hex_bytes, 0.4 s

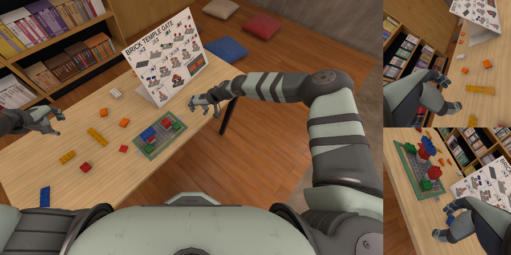R 34 642 425, 0 100 -1, -92 0 39, 44, tips 13 11 104, 20 67 105, 5 68 105, -8 34 55. L -444 485 265, 0 100 -1, 19 0 -98, 44, tips 12 -11 104, 20 -67 105, 6 -68 105, -8 -34 55. Base. Head 0 62. Camera 1423, 0 88 47, 100 0 0

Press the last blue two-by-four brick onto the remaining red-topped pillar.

80C7F47F58008008007568008008008008008008008008008008008008048147F58008008007468008008008008008008008008008008008009658807FA800800
